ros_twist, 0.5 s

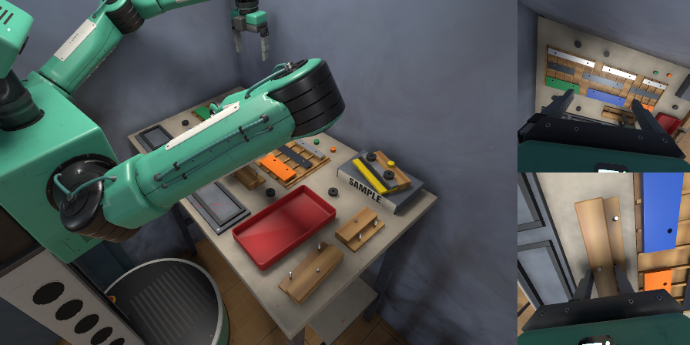R 452 -148 23, 0 0 -100, 99 -12 0, 39. L 694 -2 273, 0 0 -100, 0 -100 0, 110. Base. Camera 44 -723 652, 47 55 -68, 70 -71 -9

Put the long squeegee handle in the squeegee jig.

right_twist: {linear: {x: -0.013, y: 0.000, z: 0.131}, angular: {x: 0.00, y: 0.01, z: 0.36}}
right_gripper: {position: 0.030}
left_twist: {linear: {x: -0.001, y: 0.001, z: 0.001}, angular: {x: 0.00, y: 0.00, z: 0.00}}
left_gripper: {position: 0.110}
cmd_vel: {linear: {x: 0.000, y: 0.000}, angular: {z: 0.000}}
